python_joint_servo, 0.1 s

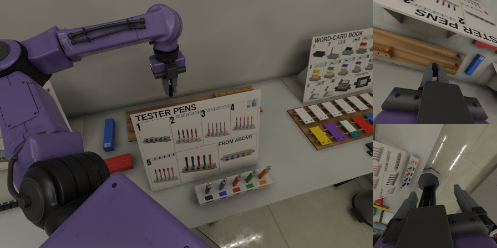R joints 170 39 42 112 -1 -108 80, 380 -187 416, 0 0 -100, 0 -100 0, 94. L joints 135 75 54 114 -40 -114 -50, 441 352 251, 0 1 -100, -84 54 0, 15. Torso joints 763. Base. Head 36 54. Camera 109 44 669, 48 35 -81, 59 -81 0
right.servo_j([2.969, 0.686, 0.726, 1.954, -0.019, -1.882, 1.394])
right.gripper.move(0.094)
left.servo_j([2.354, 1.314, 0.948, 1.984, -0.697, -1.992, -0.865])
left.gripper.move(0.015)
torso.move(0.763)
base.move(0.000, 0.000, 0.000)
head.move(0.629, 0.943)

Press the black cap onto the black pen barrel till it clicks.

right.servo_j([2.970, 0.688, 0.725, 1.954, -0.019, -1.882, 1.393])
left.servo_j([2.422, 1.149, 0.987, 1.954, -0.519, -2.028, -0.812])
left.gripper.move(0.000)
head.move(0.626, 0.941)
